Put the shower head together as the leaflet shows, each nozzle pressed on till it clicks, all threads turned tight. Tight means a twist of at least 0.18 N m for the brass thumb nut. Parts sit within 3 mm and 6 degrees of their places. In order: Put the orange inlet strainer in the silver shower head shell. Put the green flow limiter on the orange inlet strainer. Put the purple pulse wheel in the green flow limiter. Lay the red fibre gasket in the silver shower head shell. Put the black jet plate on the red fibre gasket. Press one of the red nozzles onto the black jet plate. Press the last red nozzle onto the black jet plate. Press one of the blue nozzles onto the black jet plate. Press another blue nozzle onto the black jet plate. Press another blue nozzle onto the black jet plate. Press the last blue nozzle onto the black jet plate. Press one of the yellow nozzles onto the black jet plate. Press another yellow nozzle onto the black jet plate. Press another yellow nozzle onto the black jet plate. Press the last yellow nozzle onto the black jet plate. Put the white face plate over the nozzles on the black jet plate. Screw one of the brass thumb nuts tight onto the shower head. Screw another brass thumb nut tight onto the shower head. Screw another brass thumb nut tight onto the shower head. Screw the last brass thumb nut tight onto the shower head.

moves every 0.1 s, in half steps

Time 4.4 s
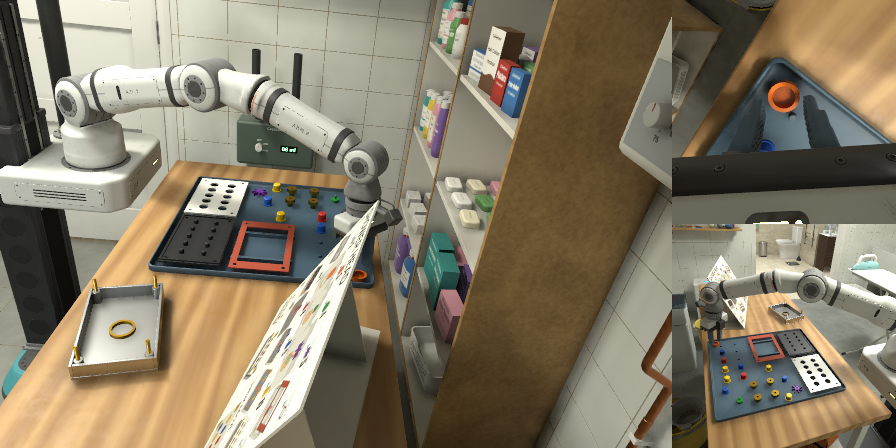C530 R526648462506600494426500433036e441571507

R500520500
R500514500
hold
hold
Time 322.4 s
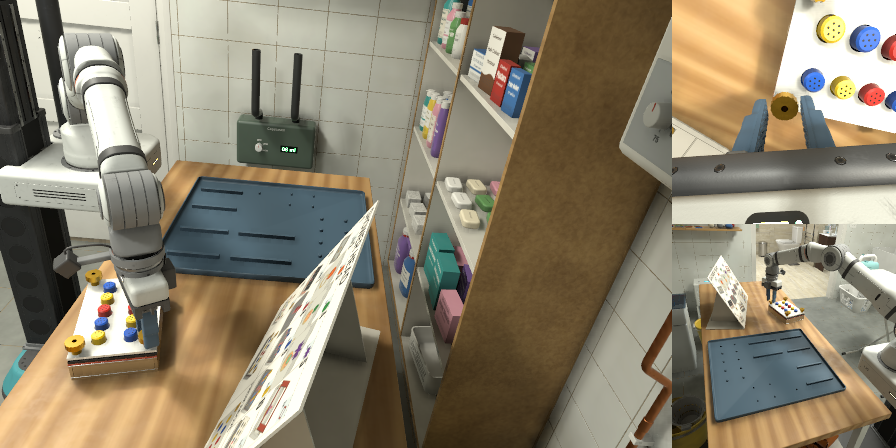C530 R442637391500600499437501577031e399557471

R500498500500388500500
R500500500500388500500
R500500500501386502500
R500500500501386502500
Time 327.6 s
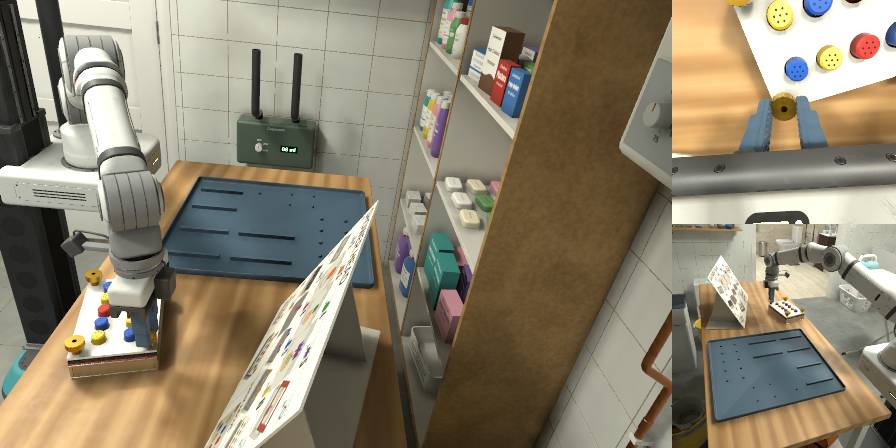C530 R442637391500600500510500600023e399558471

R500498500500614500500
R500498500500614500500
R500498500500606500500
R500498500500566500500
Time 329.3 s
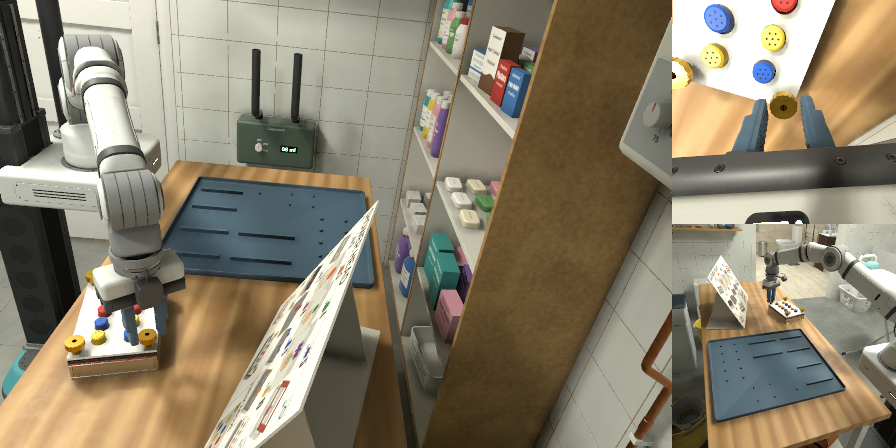C530 R442637391500600500579500562031e399558471

R500502500500474500500
R500500500500448500500
R500500500500416500500
R500500500500394500500
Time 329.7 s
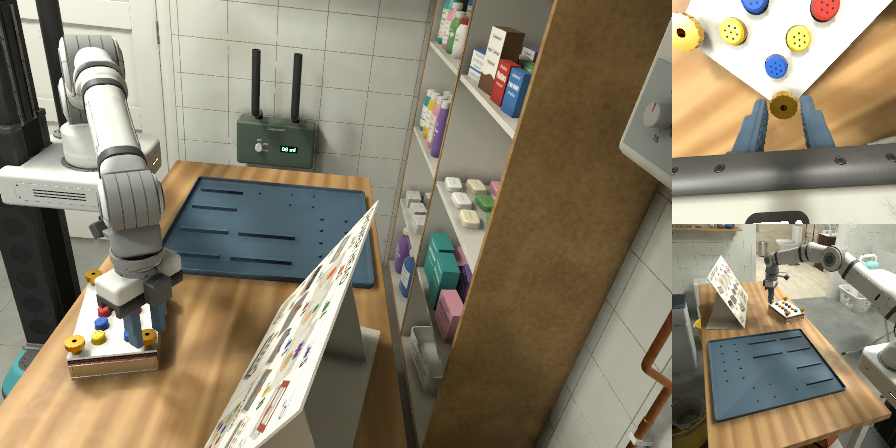C530 R442637391500600500543500590031e399558471

R500500500500388500500
R500500500500386500500
R500500500500386500500
R500500500500386500500
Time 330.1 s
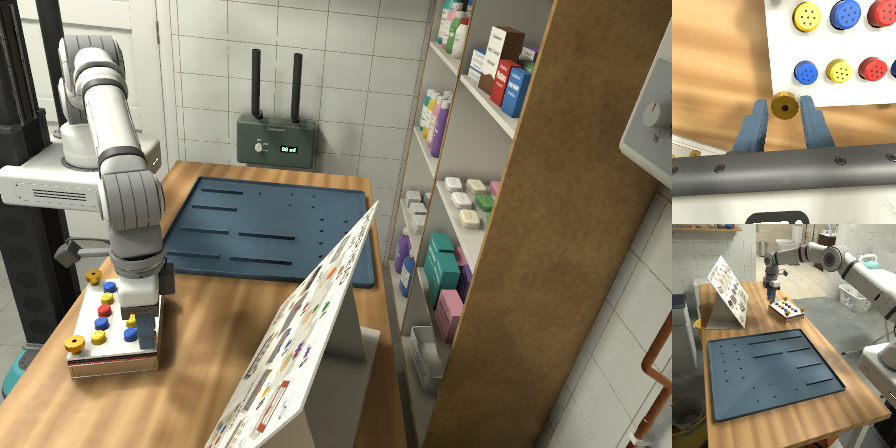C530 R442637391500600500462500593031e399558471

R500498500500386500500
R500498500500386500500
R498500501500386500500
R498500501500386500500
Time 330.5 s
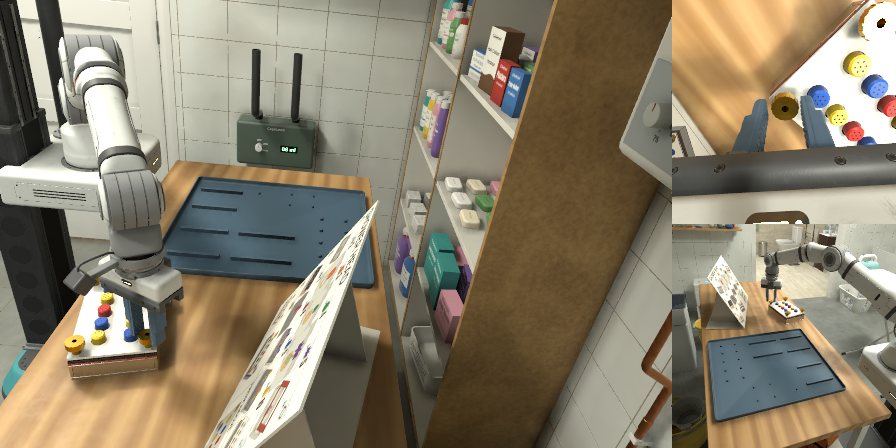C530 R442637391500600500406500535031e399558471

R500500500500386500500
R500498500500386500500
R500500500500386500500
R500500500500386500500
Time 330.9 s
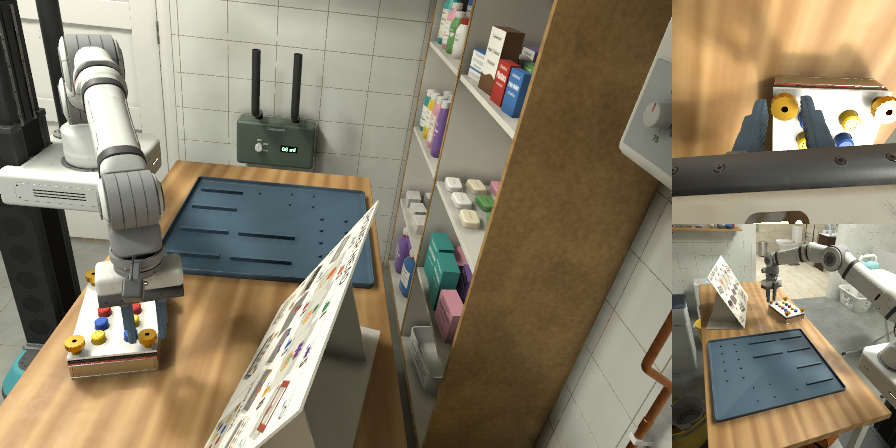C530 R442637391500600500411500454031e399558471

R500500500500386500500
R500500500500386500500
R500500500500386500500
R500500500500386500500
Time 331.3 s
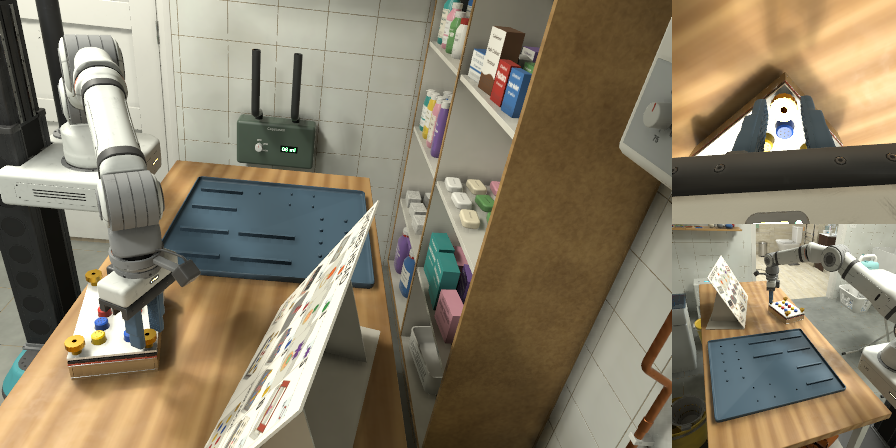C530 R442637391500600500474500404031e399558471

R500500500500386500500
R500498500498386501500
R500498500498386501500
R501500502500410500500
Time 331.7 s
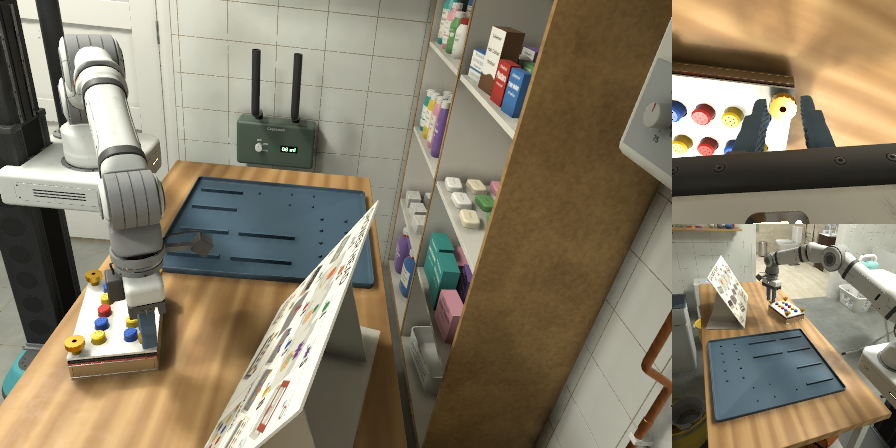C530 R442637391500600500552500415031e399558471

R500500500500454500500
hold
hold
hold
R500500500500502500488
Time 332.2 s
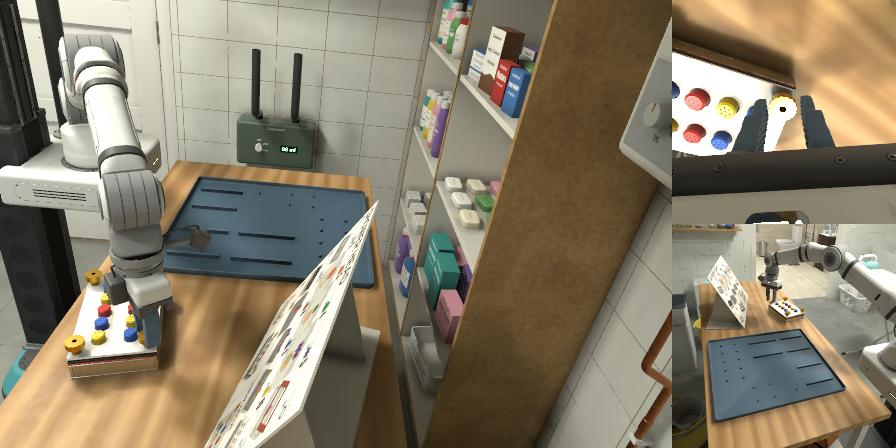C530 R442637391500600500562500421031e399558471

hold
hold
hold
hold
hold
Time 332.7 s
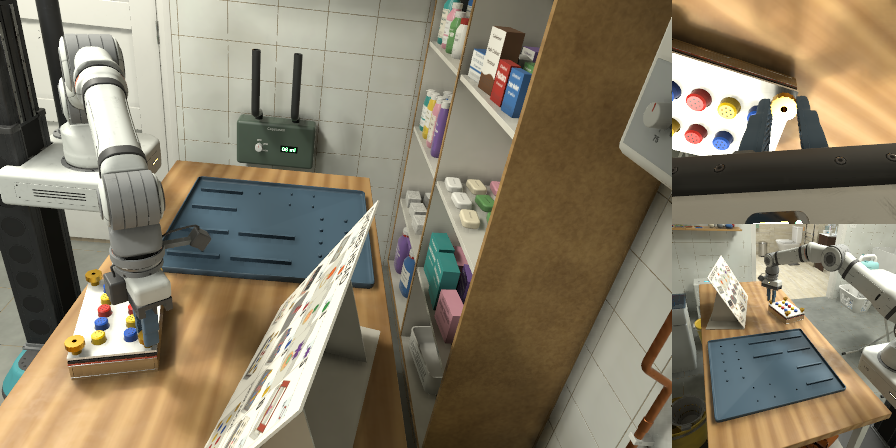C530 R442637392500600500561500421023e399558471

R502500499500508500495
R502502499500524500500
R502502499500552500500
R502502499500584500500
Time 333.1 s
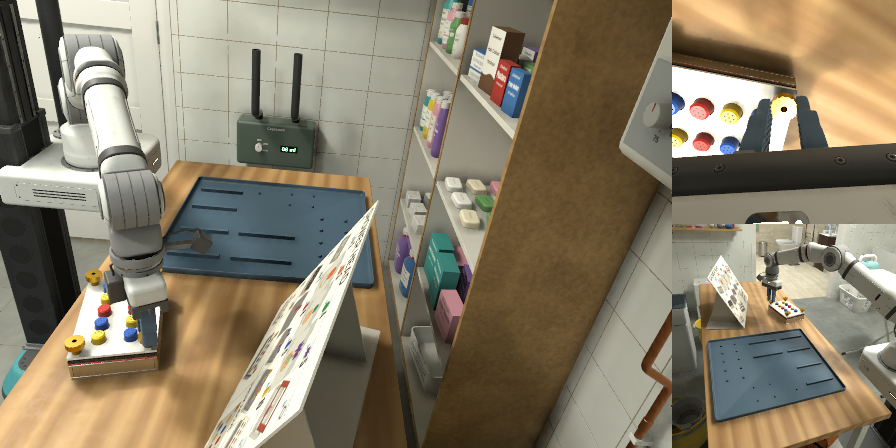C530 R442637392500600500545500411023e399558471

R502502499500604500500
R502502499500612500500
R500502500499614498500
R500502500499614498500
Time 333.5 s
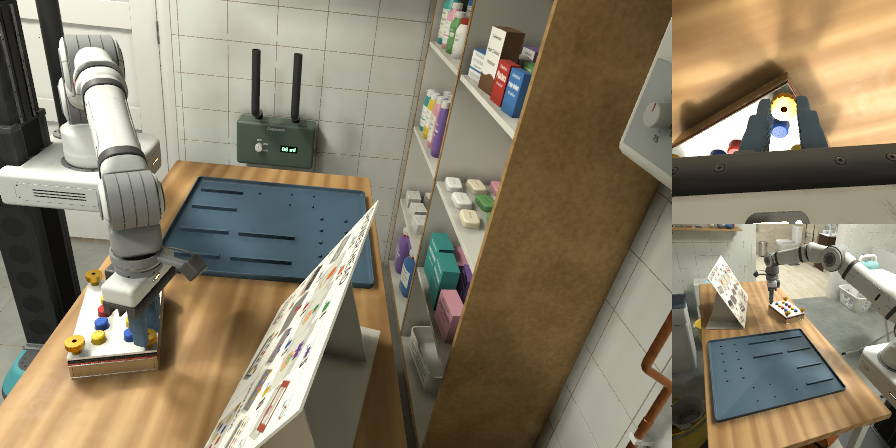C530 R442637391500600500470500405023e399558471

R500502500500614500500
R500502500500612500500
R500502500500612500500
R500502500502612499500
